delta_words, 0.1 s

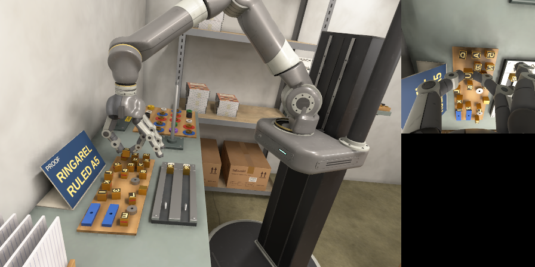R -187 386 722, 2 100 0, 100 -2 4, 16, tips 0 -21 175, 30 108 170, 0 19 177, -30 107 169. Base. Camera 463, 5 39 92, 99 -13 0

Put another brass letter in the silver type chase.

R right 50 up 1 near 10 tipleft 2 close 15t500510496i500493504m500483494r500492505 B500500500
